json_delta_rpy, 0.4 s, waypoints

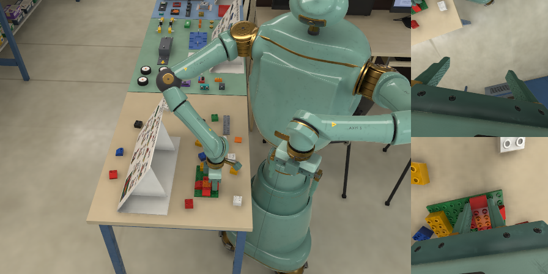R 339 -169 29, 0 0 -100, 86 51 0, 31. L 451 149 375, 0 0 -100, 0 100 0, 110. Base. Camera 1149 314 1213, -60 -39 -70, -55 84 0

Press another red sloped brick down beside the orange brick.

{"right": {"position": {"x": -0.6, "y": -0.3, "z": -10.4}, "rotation": {"roll": -0.4, "pitch": -0.1, "yaw": -0.6}, "grip": 0.18}, "left": {"position": {"x": -0.1, "y": -0.1, "z": -0.3}, "rotation": {"roll": -0.2, "pitch": 0.3, "yaw": 0.0}}, "base": {"forward": 0.0, "left": -0.1, "turn_left": 0.0}}
